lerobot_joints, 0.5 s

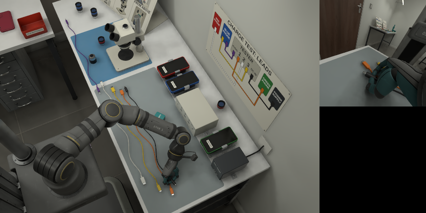R joints -35 97 -64 72 43 79 155, 435 -134 -2, 5 -44 -90, -98 -19 3, 0, tips 15 32 89, 15 50 91, 6 36 55. Torso joints 585. Base. Camera 221 -449 1300, 22 45 -87, 90 -43 0
{"j1.pos": -35.1, "j2.pos": 97.3, "j3.pos": -63.7, "j4.pos": 71.8, "j5.pos": 43.3, "j6.pos": 79.0, "j7.pos": 155.0, "grip.pos": 0, "thumb_x.pos": 14.6, "thumb_y.pos": 31.7, "thumb_z.pos": 89.0, "index_x.pos": 15.3, "index_y.pos": 49.8, "index_z.pos": 90.5, "middle_x.pos": 5.5, "middle_y.pos": 36.5, "middle_z.pos": 54.5, "t1.pos": 585.1, "forward.pos": 0.0, "left.pos": 0.0, "turn_left.pos": 0.0}

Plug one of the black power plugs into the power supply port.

{"j1.pos": -35.9, "j2.pos": 97.8, "j3.pos": -65.2, "j4.pos": 72.7, "j5.pos": 44.8, "j6.pos": 79.7, "j7.pos": 153.8, "grip.pos": 19, "thumb_x.pos": 14.6, "thumb_y.pos": 19.9, "thumb_z.pos": 91.2, "index_x.pos": 14.3, "index_y.pos": 57.8, "index_z.pos": 91.6, "middle_x.pos": 5.5, "middle_y.pos": 37.0, "middle_z.pos": 62.8, "t1.pos": 586.2, "forward.pos": 0.2, "left.pos": -0.1, "turn_left.pos": 0.0}
